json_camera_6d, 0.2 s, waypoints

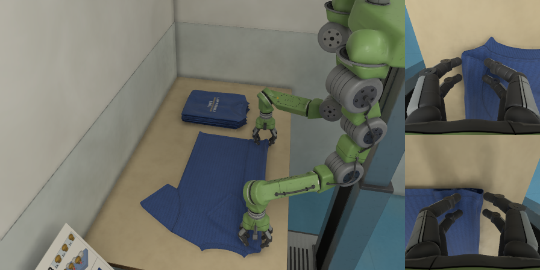R 312 30 1761, 6 80 59, 98 7 -19, 40, tips 18 -28 147, 18 28 147, -18 28 146, -18 -29 147. L 194 388 1293, 6 80 60, -98 -7 19, 40, tips 18 28 146, 18 -28 146, -18 -29 146, -18 28 146. Base. Camera 1130, 1 -79 -61
{"right": {"position": [0.312, 0.030, 1.761], "rotation": [0.196, -0.594, 0.780, 0.979, 0.068, -0.194], "gripper": 0.040, "thumb": [0.018, -0.028, 0.147], "index": [0.018, 0.028, 0.147], "middle": [-0.018, 0.028, 0.146], "ring": [-0.018, -0.029, 0.147]}, "left": {"position": [0.194, 0.388, 1.293], "rotation": [-0.195, 0.600, -0.776, -0.979, -0.070, 0.192], "gripper": 0.040, "thumb": [0.018, 0.028, 0.146], "index": [0.018, -0.028, 0.146], "middle": [-0.018, -0.029, 0.146], "ring": [-0.018, 0.028, 0.146]}, "base": [0.000, 0.000, 0.000]}

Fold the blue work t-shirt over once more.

{"right": {"position": [0.309, 0.002, 1.741], "rotation": [0.196, -0.595, 0.779, 0.979, 0.074, -0.190], "gripper": 0.041, "thumb": [0.018, -0.028, 0.147], "index": [0.018, 0.028, 0.147], "middle": [-0.018, 0.028, 0.146], "ring": [-0.018, -0.029, 0.147]}, "left": {"position": [0.191, 0.361, 1.273], "rotation": [-0.196, 0.599, -0.777, -0.979, -0.075, 0.189], "gripper": 0.041, "thumb": [0.018, 0.028, 0.146], "index": [0.018, -0.028, 0.146], "middle": [-0.018, -0.029, 0.146], "ring": [-0.018, 0.029, 0.146]}, "base": [0.000, 0.000, 0.000]}
